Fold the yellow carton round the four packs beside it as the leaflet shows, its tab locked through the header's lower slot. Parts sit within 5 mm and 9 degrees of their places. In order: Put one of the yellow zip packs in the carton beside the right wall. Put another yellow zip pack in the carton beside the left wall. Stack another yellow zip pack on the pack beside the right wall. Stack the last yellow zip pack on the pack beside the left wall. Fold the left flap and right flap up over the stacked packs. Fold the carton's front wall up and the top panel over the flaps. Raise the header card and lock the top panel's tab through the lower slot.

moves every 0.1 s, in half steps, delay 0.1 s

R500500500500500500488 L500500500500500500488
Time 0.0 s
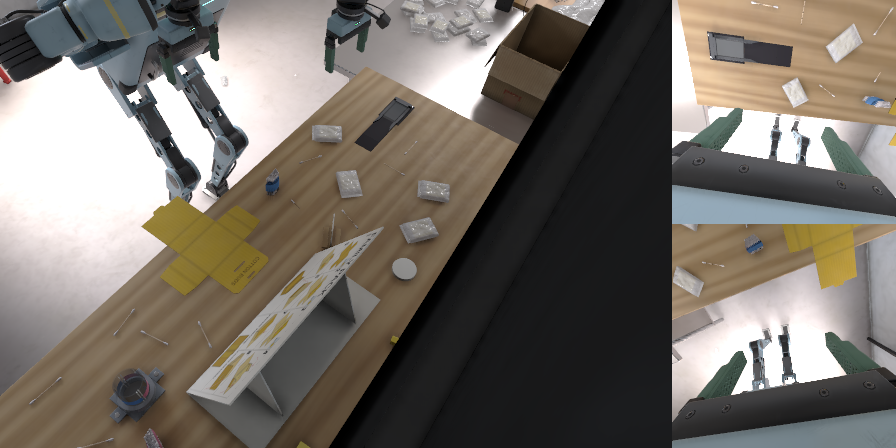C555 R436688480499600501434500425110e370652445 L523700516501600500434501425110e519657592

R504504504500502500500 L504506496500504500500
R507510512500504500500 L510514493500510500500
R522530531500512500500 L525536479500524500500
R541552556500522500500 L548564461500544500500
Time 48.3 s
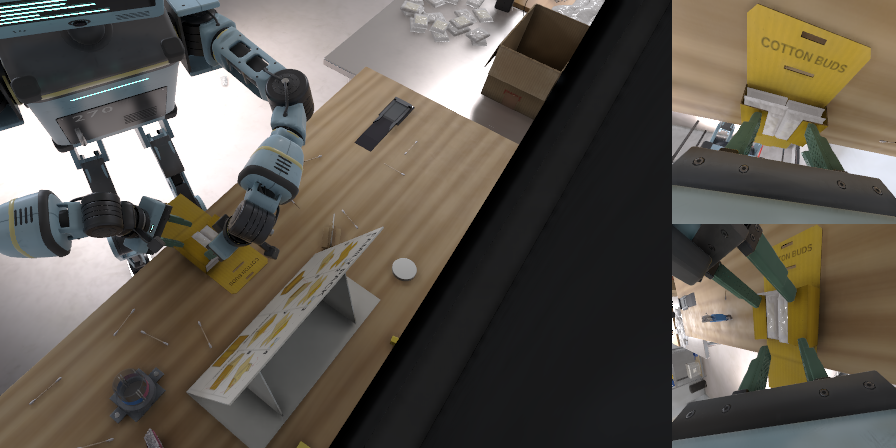C555 R429745413542585531460549423054e333695375 L454750405458587528445500417062e490689465

R417532587474510563500e583440515
R423548588475508555500
R431558582477506547500
R453556557486504531500
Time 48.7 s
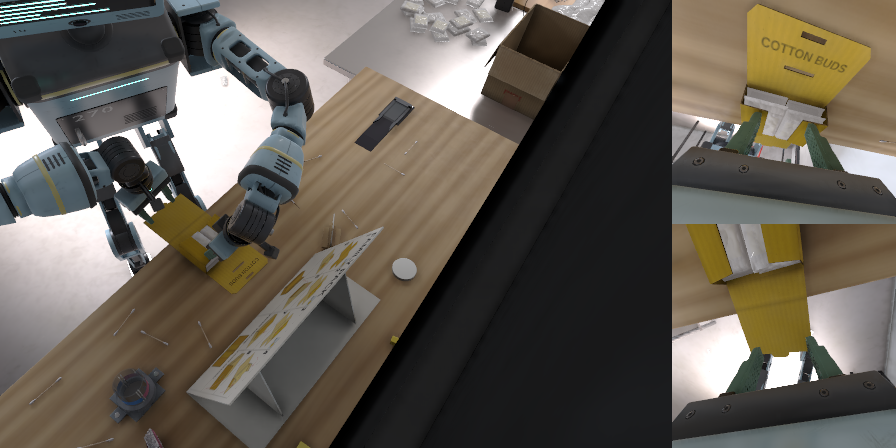C555 R411753432503599511441511420060e352687380 L454750405458587527445500417062e490688465

R478546529495502516500
R491532510500500508500
R498518502
R502508500
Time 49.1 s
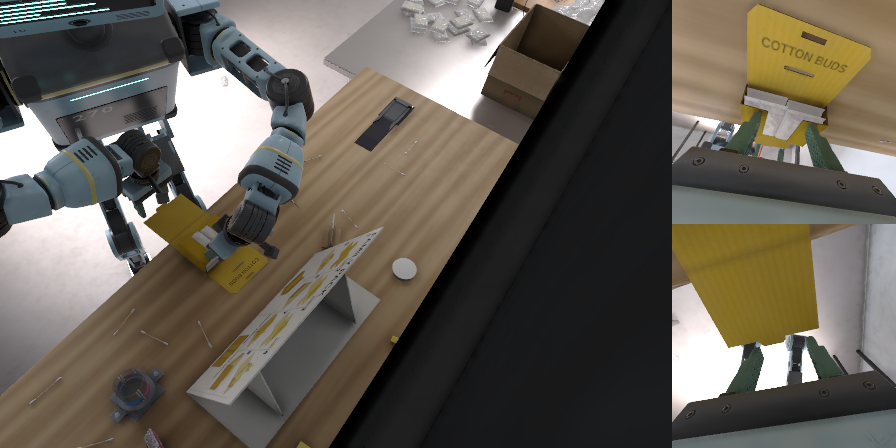C555 R406762438491599506439500421060e357690382 L454750405458587527445500417061e490688465

hold
hold
hold
hold
R516498501500506500500
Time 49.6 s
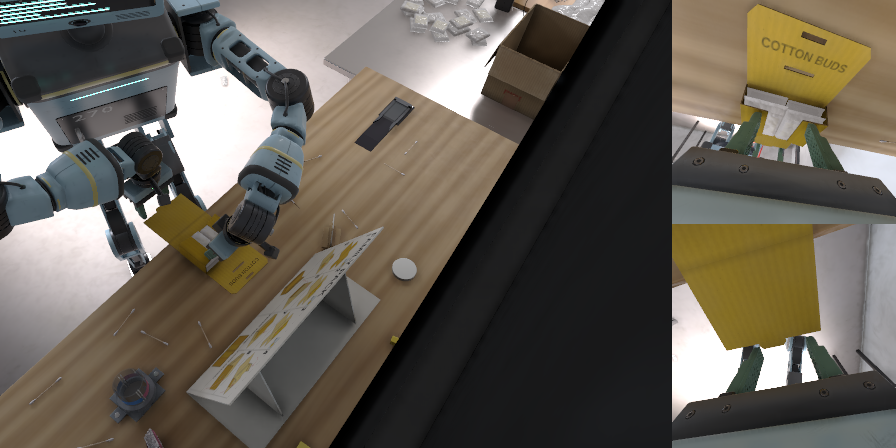C555 R407762438491599507439500421060e357691382 L454750405458587527445500417061e490688465

R530496504500510498500
R522496503504508496500
R510496499508504492500
R506494494509502490500
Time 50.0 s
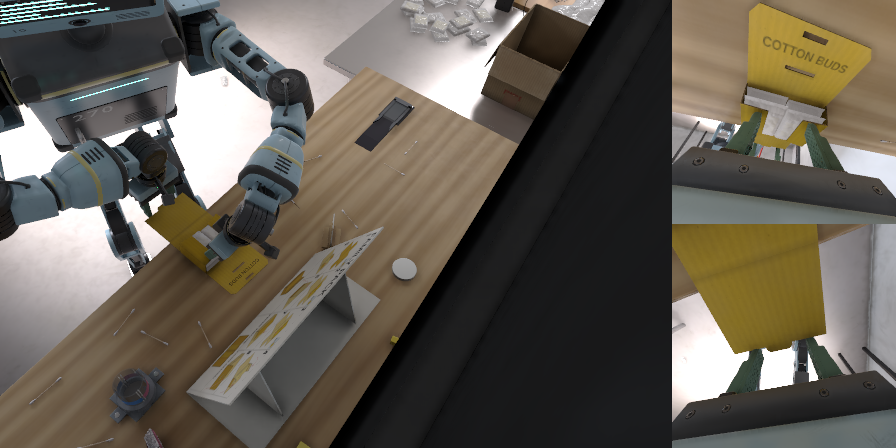C555 R410761439494599510436504424060e358692382 L454750405459587528444500417061e490688465

R506494494509500490500
R506496492504494494500
R507498490500490496500
R508490492490490495500
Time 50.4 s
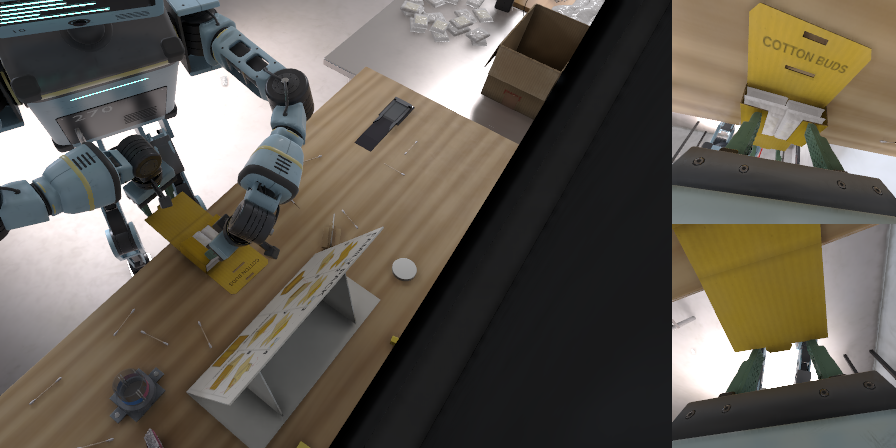C555 R410761439496599514439509421060e355693381 L454750405459587527445500417061e490688465

R510478493482494493500e520464509
R513464491479498487500
R517452489475500479500
R525444483473502474500 L498510506
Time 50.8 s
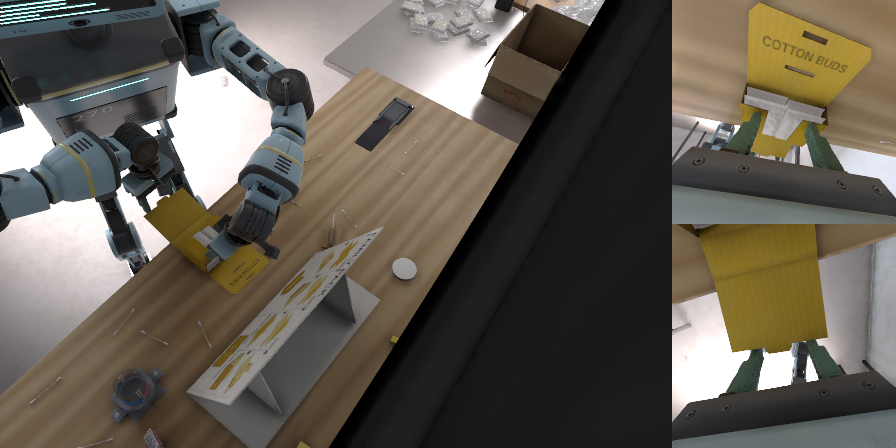C555 R412754437505600499440502420060e357684382 L454750405459587527444500417061e490688465

R531442478474504472500
R540446470476502473500 L500510508
R548454463476500471500
R561478453476498471500 L500510508
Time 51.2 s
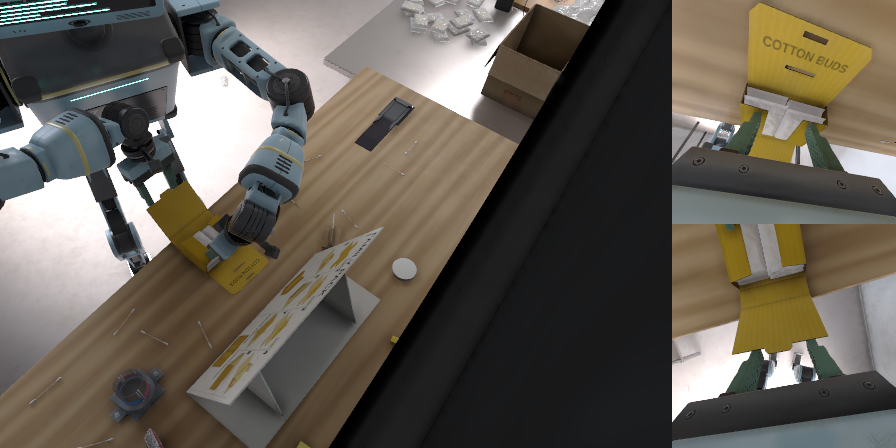C555 R420742431525595481439500421060e357675384 L454750406459587527444500417061e490688465

R567500448478498471500e504496502
R569504446481500475500
R569498448485500479500
R563504453491498487500
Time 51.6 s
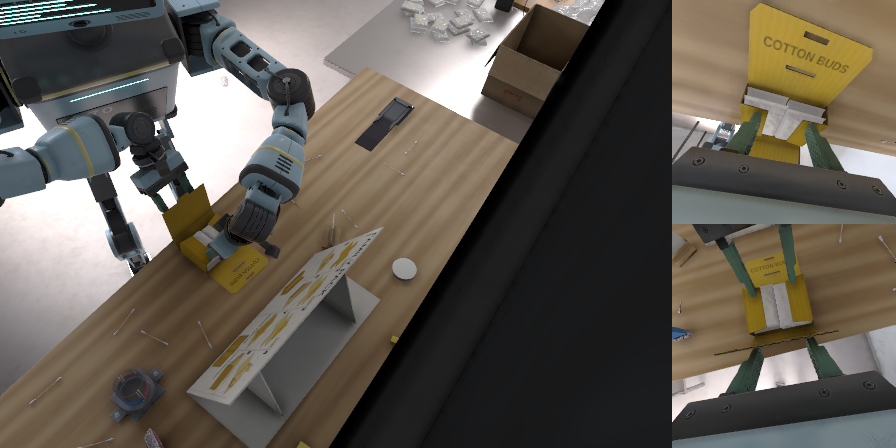C555 R435742420542585468439500421060e359675384 L454750406458587527444500417061e491688465

R554512459496498494500
R542518466500500498500
R531520476
R517512487500500502500
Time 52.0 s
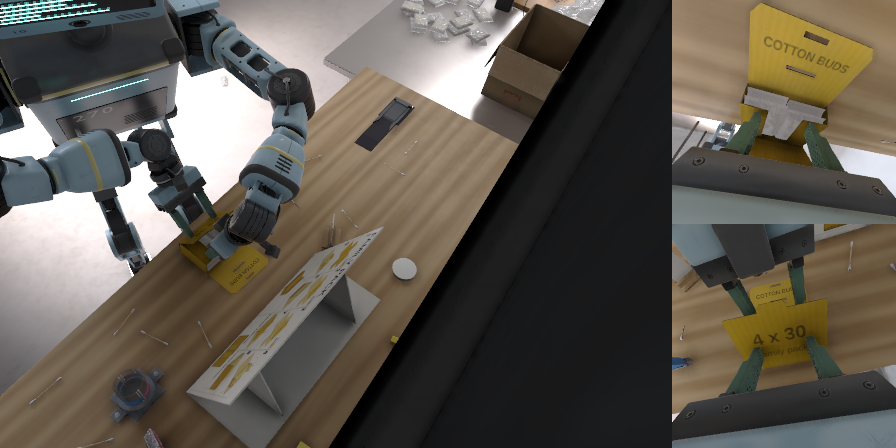C555 R444745413544584467439500421060e361679385 L454750406458587527444500417061e491688465

R506504496
hold
hold
hold
R502504498504500504500 L506498500
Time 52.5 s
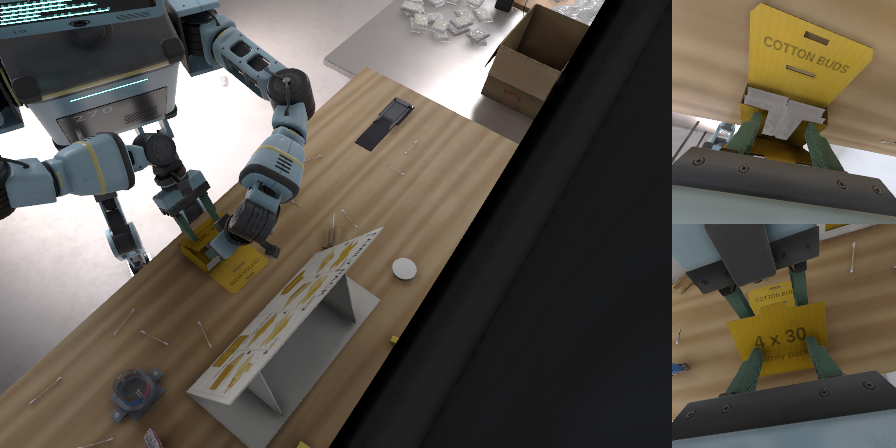C555 R445746412543584466439499421060e362679385 L454750406458587527444500417061e491688465

R504508496508500508500 L512488495500502500500e496488498
R506516496511500513500 L523486483496504496500
R506520496513500517500 L532492474493504490500
R504522498513500517500 L546502461485504479500
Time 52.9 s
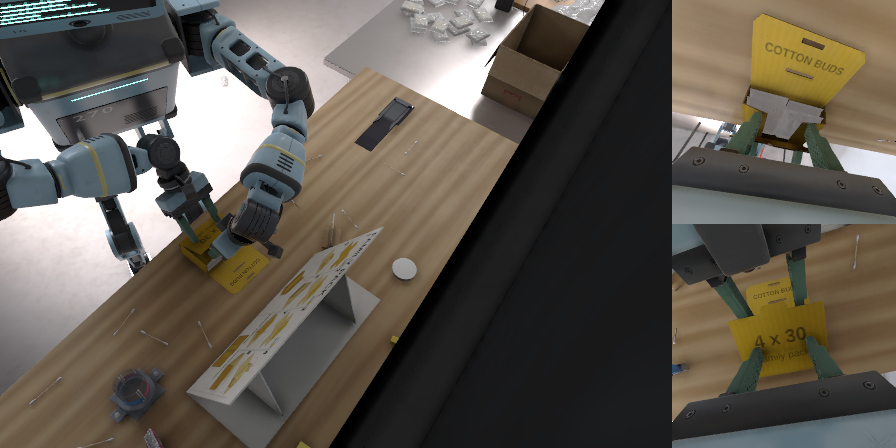C555 R446748411536589472439500421060e364680386 L458748404461588527443500418061e489686464

R504522498513500515500 L563506448478504469500
R502516500509498511500 L571512444472502460500e488474491
R500512500 L569518446468500456500
R500510500502500502500 L554528459470498458500
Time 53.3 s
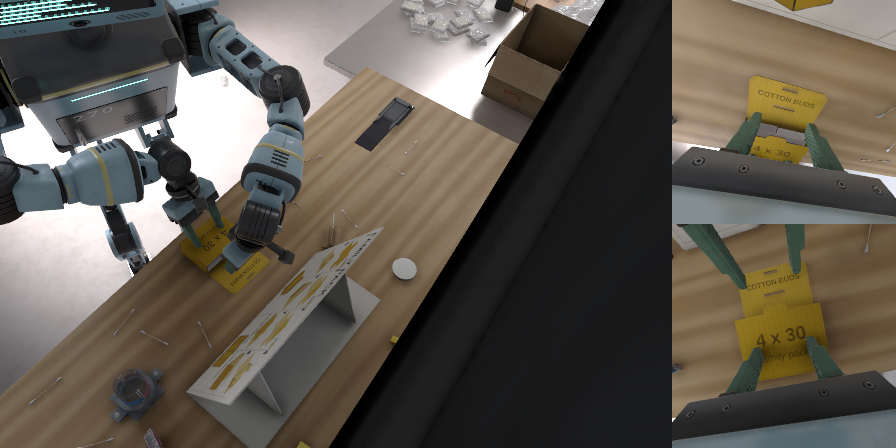C555 R446751411528594479439500420060e365682386 L471750393485598511441500419061e487682462

L538536474474494464500
R500510500 L521538485483494477500
L510536493491496487500
L504530496
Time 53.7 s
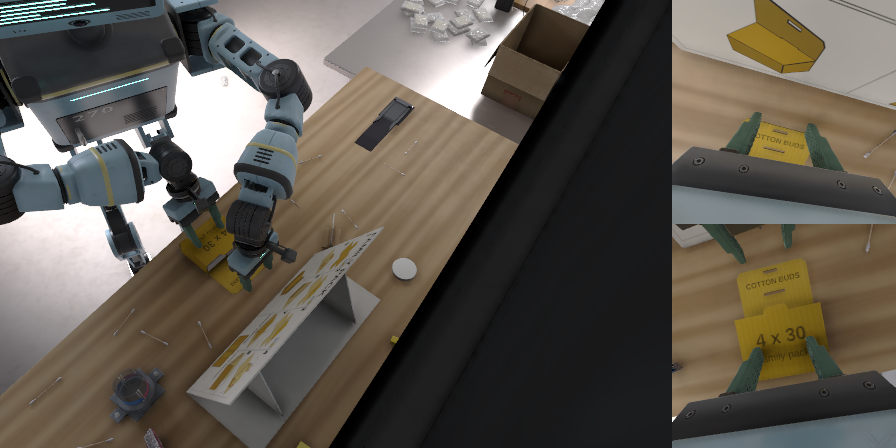C555 R446751411527594479439500420060e365682386 L478757388507600496444501417061e488682463

L502522500498500498500
L500512500
L500508500
hold
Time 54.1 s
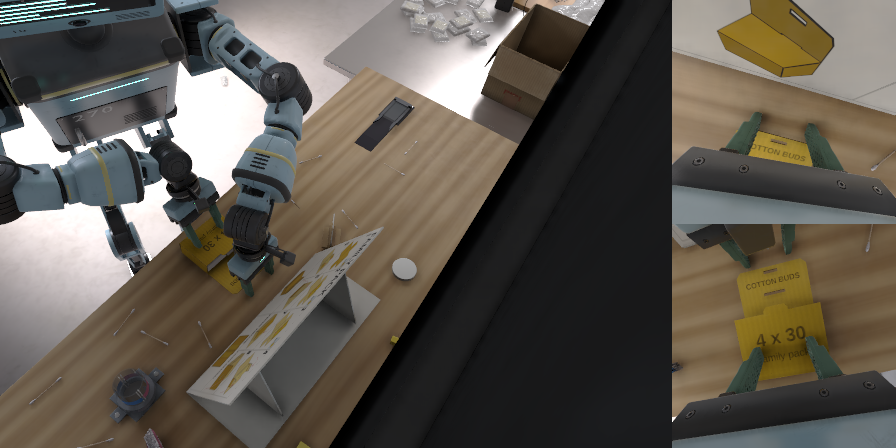C555 R446751411527594479439500421060e365682386 L479760387509599494444500417061e488683463

hold
hold
L488504505500502502500
L479500511500506502500e504486506
L481498511504504498500
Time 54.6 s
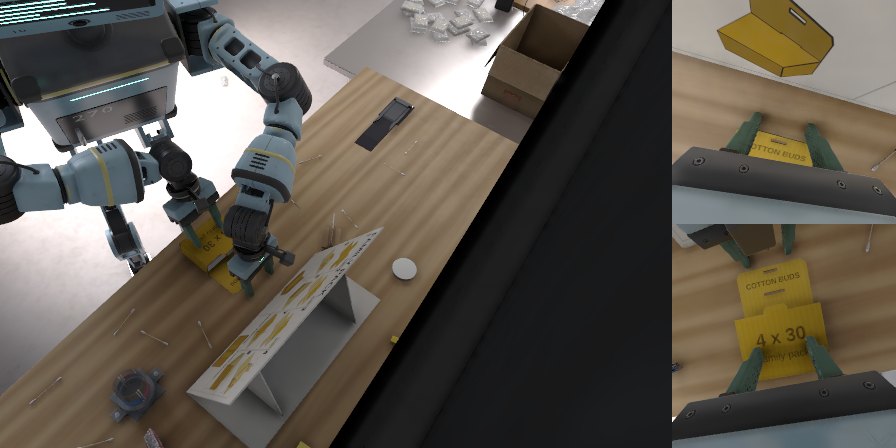C555 R446751411527594479439500421060e365682386 L477760388509599494443500418061e488682463

L490496505508500494500
L492496504512500495500
L492496504512502497500
L490498503508506498500
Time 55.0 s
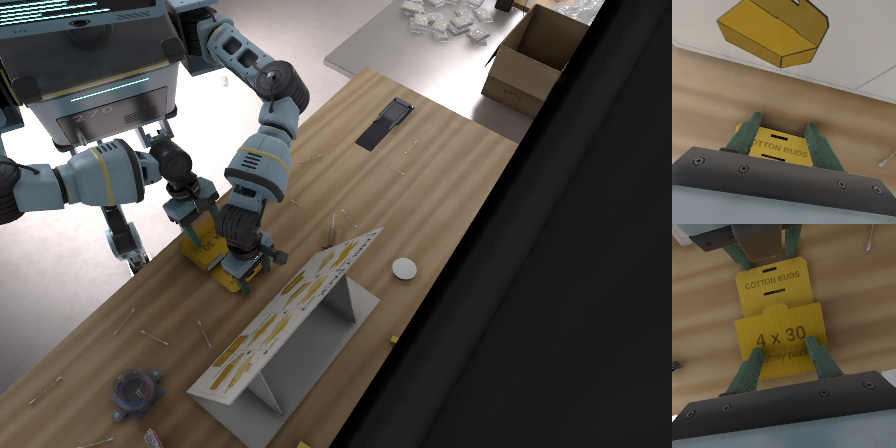C555 R446751411527594480440500420060e365682386 L477759389514599499441508420062e484681460

L490500503504510502500
L490492503501508510500
L488482505501506518500
R502510496 L483472509507504524500
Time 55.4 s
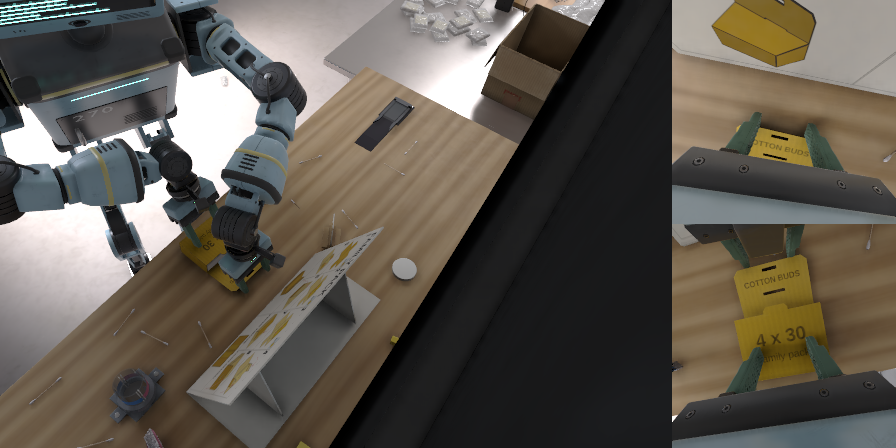C555 R446751412527594480439500421060e365682386 L476757389511599500437507423061e486681461

L479464515512502527500
L473462520516500529500
L468462526518496529500
L464472530518498527500
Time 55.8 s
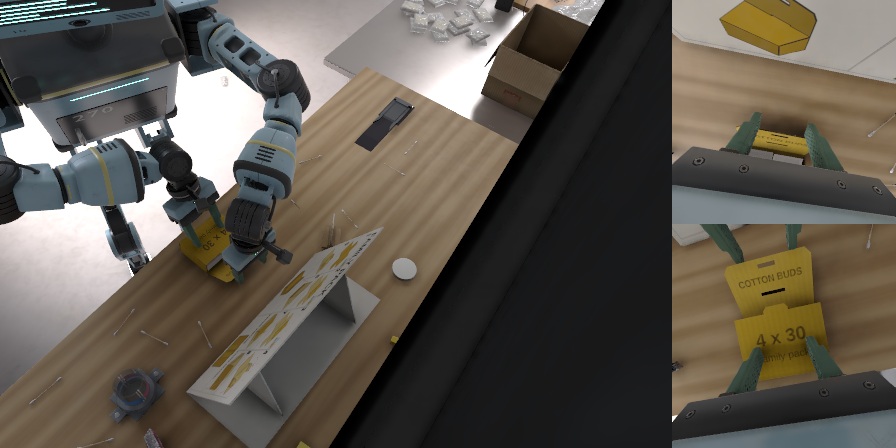C555 R446751412527594480439500421060e365682386 L472749392492599508437501422061e487681463

L464482530515500521500e504498502
L464492528511500515500e506496506
L466496526510500509500e506498506
L471498522504500504500e509494511
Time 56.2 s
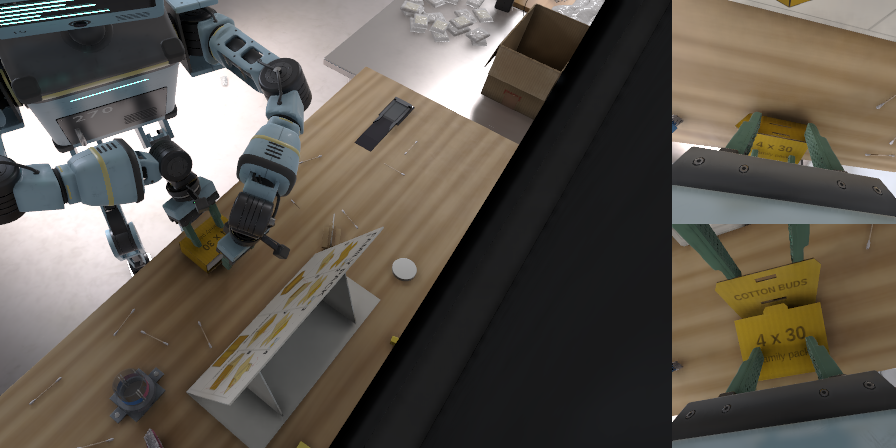C555 R446751412527594480439500421060e365682386 L464745398479596517438500422061e488680464

L479502519500500500500
L485500513498500498500
L487500509498500498500
L492502506
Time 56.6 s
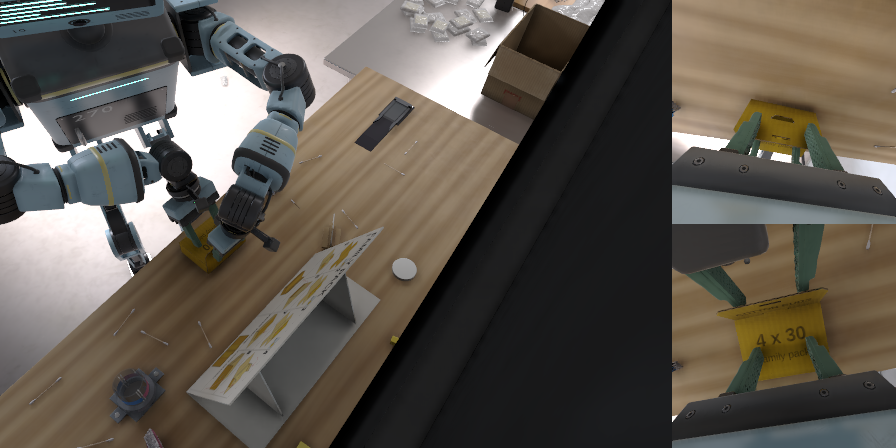C555 R446751412527594480439500421060e365682386 L460745402480597516438500422061e490679466

L494502504500500500500
L500500498
L508498492
L519492483500500500500
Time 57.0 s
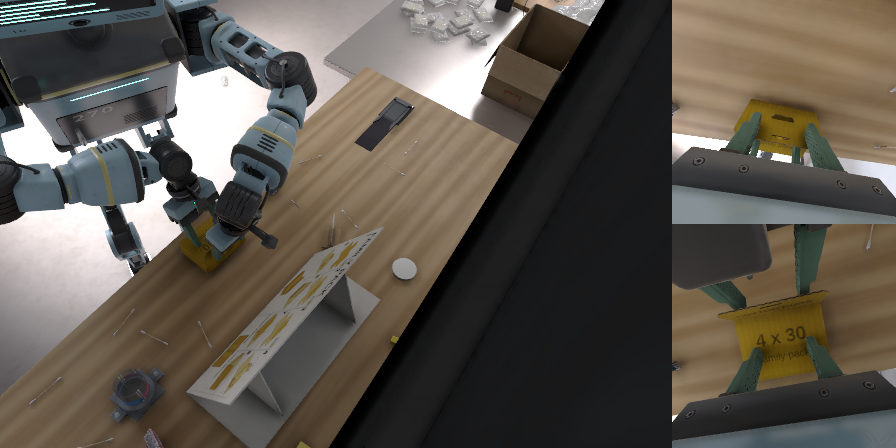C555 R446751412527594480439500420060e365682386 L460745402481597516438500422061e490679466

L523488479496500496500
L517490487
hold
hold
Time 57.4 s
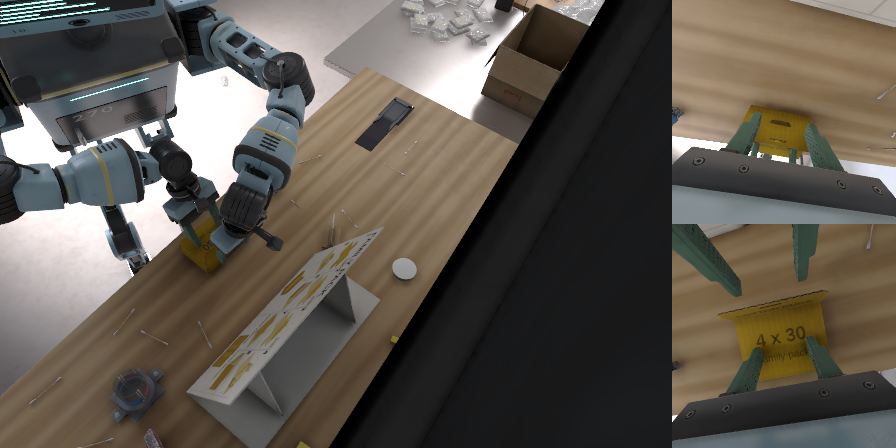C555 R446751412527594480439500420060e365682386 L464743399482597514438500422061e489678465

L500502498
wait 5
L502502498
hold
L502502498
L502502498
hold
L502500500500500500509
R498502498 L508492502498500498500
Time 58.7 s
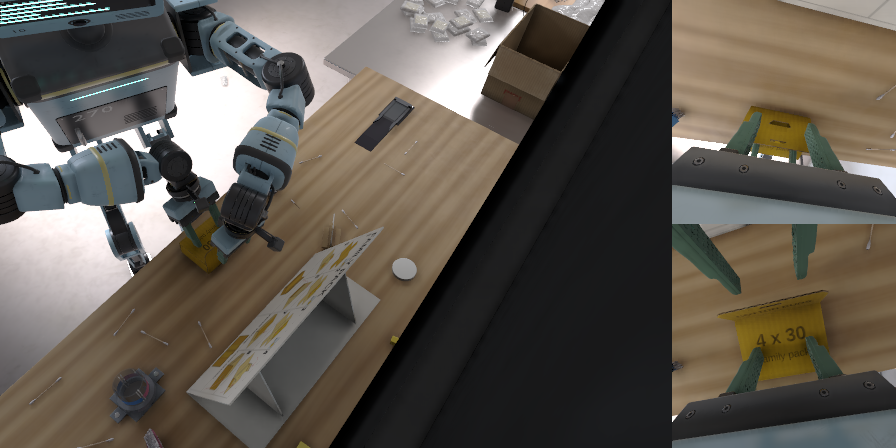C555 R446751412527594480439500420060e365682386 L464743399482597514438500422064e489678465

R492490502500500500540 L518480505496500496534
R475460509502500504540 L533456518493500490500e520458535
R457430516506500508537 L546436533489500485500
R439416521509500515500 L549426553489500485500
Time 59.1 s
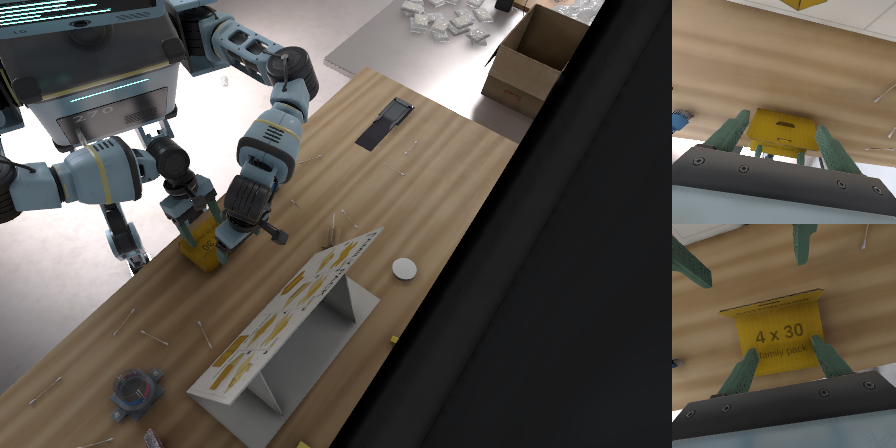C555 R443745413525595481439500420088e362677385 L469736401488599510438500422104e494671472

R431416520513500517500 L548430565489500487500
R443436515511500515500 L535448552493500490500
R465462510507500510500e480474499 L518472531496500494500
R484484503 L509488513
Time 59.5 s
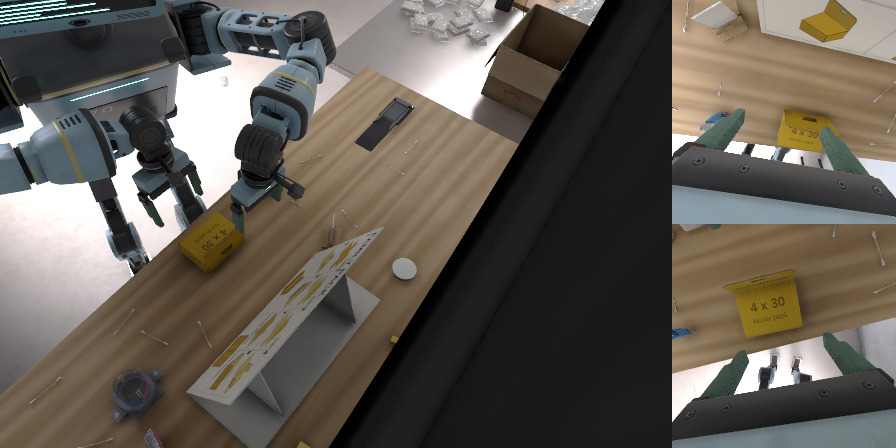C555 R430729416515598489439500420104e355669384 L478723413497600502438500422104e500664486

L504496504
R500500500
hold
hold
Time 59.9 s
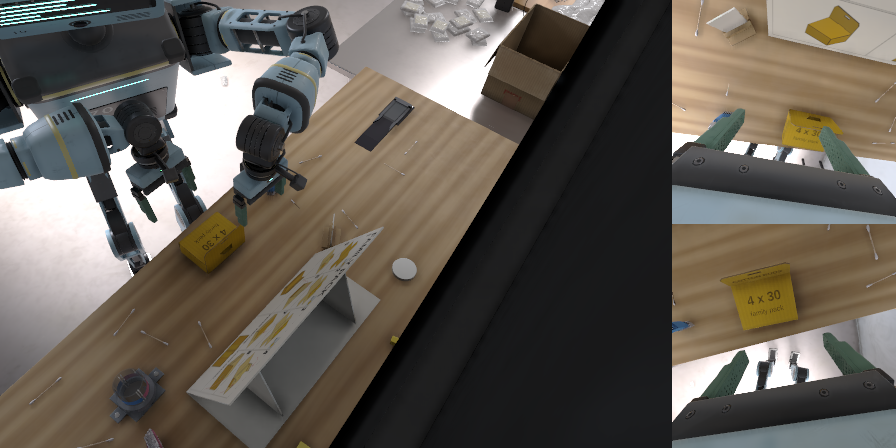C555 R429728417514598489440500420104e354668384 L478722414497600502438500422104e501664487

hold
hold
hold
hold
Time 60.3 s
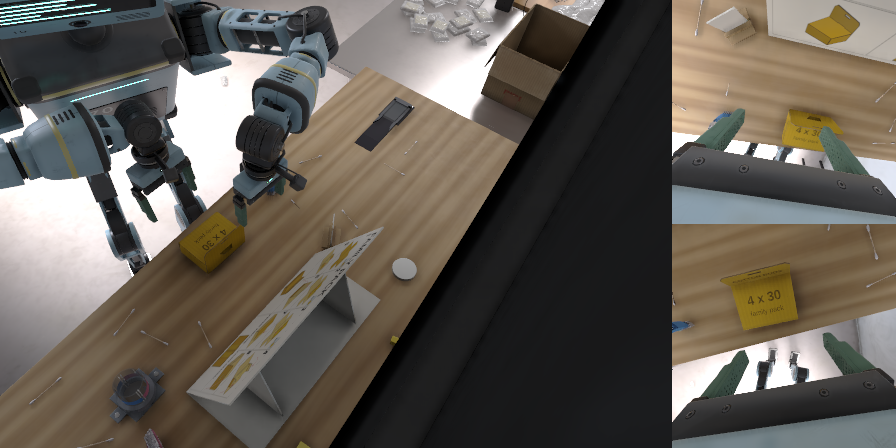C555 R429728417514598489439500420104e354668384 L478722414497600502438500422104e501664487

hold
hold
hold
hold
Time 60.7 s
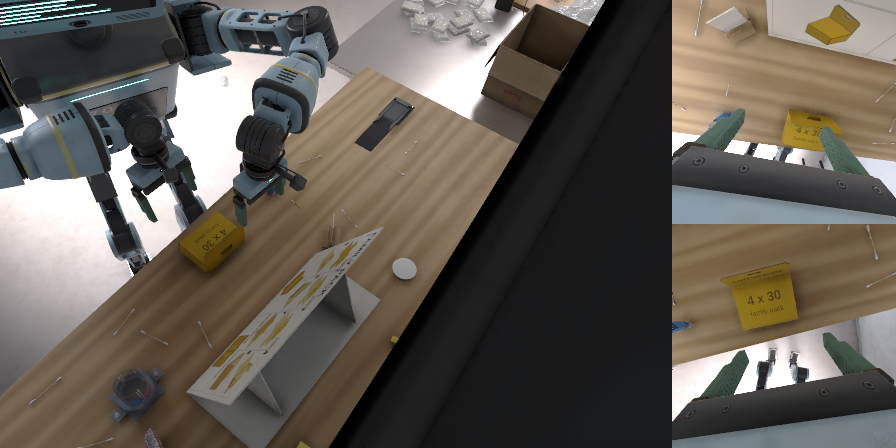C555 R429728417514598489439500420104e354668384 L478722414497600502438500422104e501664487

done
